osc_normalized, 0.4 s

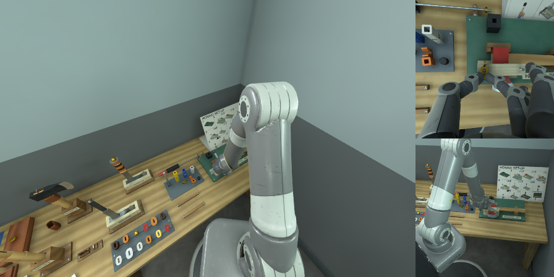R 509 148 106, 38 17 -91, 57 -81 9, 0, tips 0 -13 175, 30 95 176, 0 9 178, -30 95 176. Base. Camera 19 165 916, 68 7 -73, 10 -99 0

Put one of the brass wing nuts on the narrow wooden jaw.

[0.002, 0.004, 0.002, 0.002, 0.000, -0.004, 0.87, 0.000, -0.069, 0.006, 0.000, 0.029, -0.013, 0.000, 0.089, 0.013, 0.000, 0.026, -0.013, 0.000, 0.000, 0.000]
